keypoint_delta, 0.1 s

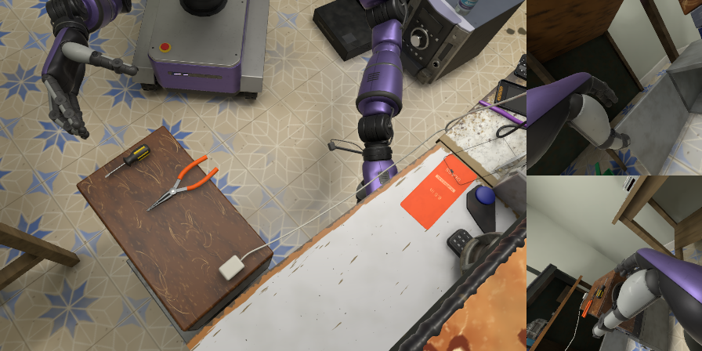R -379 846 548, 81 0 -58, -58 6 -81, 168, tips 26 -19 216, 37 182 218, 7 183 219, -22 184 213, -49 181 180. L 389 1204 285, 2 86 -51, -14 51 85, 110, tips 27 -14 218, 41 -150 219, 11 -150 219, -17 -70 116, -37 -68 104. Camera 1509, 4 93 37, 100 -4 0

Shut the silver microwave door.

R500501499500499502501499501t500500500i500500500 L514543489498501496501491493t500500500i500500500m500499500r500500500l500500499
